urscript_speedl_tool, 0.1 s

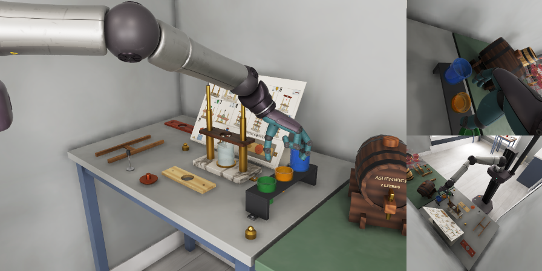R 205 398 874, 0 100 -9, 100 0 0, 76, tips 15 1 124, 24 92 126, 6 92 125, -10 40 66, -22 39 59. Base. Camera 526, -1 36 93, 100 4 0

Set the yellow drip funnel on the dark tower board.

speedl(in_tool([0.005, 0.000, 0.059, 0.00, 0.00, 0.00]), a=5)
rq_move(79)
set_thumb([0.000, 0.000, 0.000])
set_index([0.000, 0.000, 0.000])
set_middle([0.000, 0.000, 0.000])
set_ring([0.000, 0.000, 0.000])
set_little([0.000, 0.000, 0.000])
set_base([0.000, 0.000, 0.00])
